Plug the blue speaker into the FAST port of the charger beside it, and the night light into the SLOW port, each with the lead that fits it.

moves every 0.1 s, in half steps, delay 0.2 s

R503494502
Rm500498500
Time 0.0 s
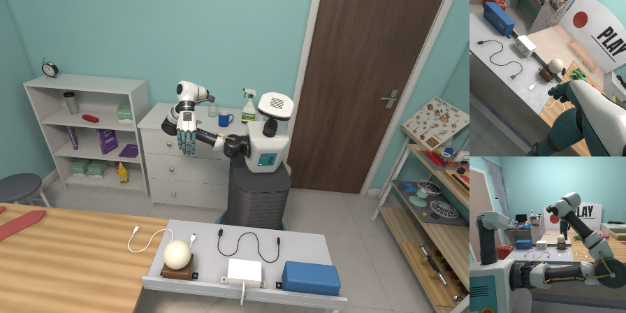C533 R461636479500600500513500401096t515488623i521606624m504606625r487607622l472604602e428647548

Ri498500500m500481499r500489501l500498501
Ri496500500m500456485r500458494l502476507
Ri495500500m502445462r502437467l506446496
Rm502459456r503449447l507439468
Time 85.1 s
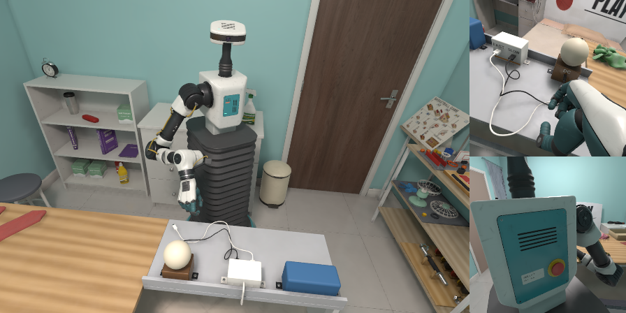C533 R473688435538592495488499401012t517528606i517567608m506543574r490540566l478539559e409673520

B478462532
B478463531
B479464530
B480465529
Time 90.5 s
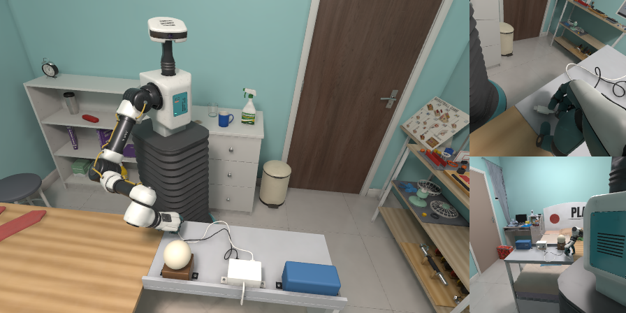C533 R445705427489595528593499537012t517528606i517567608m506543574r490540566l478539559e375662460

R503522511
R500518507
R500516504
R501512503
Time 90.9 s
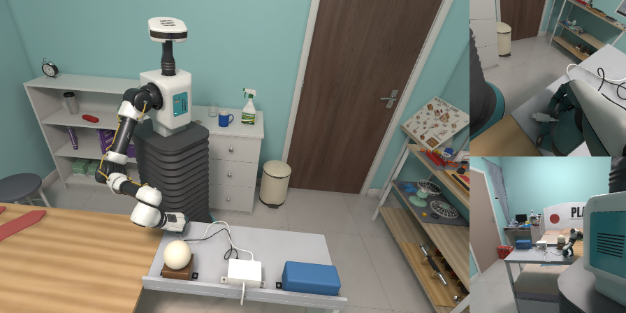C533 R449708429490595529594499535012t517528606i517567608m506543574r490540566l478539559e379666463

R501506503
hold
hold
Rt500505500i501490500
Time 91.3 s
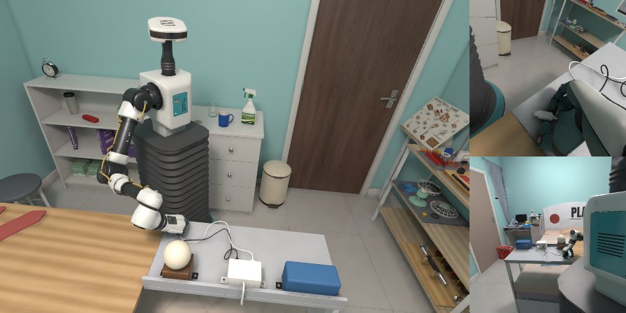C533 R449711430490595529594499535012t518528606i517567608m506543574r490540566l478539559e379667464

hold
Ri501495500
Ri501497500
Rt500501499i501495498
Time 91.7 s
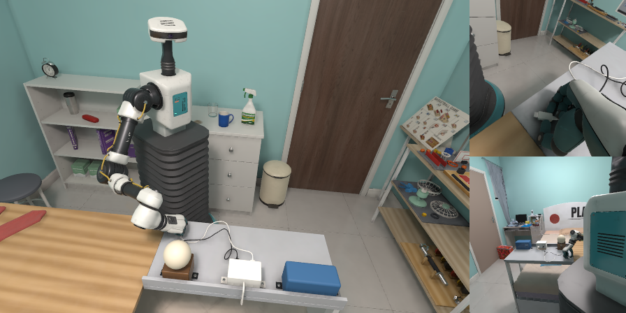C533 R449711430490595528594499535005t518531606i518559608m506543574r490540566l478539559e379667464

Rt501512494i503485491m500500497r500500498l501500498
Rt503522487i505478484r500500497
Rt502523486i505478483m500500497r500500497l501500497
R500490500500508500500t502524486i505477484m500500497r500500497
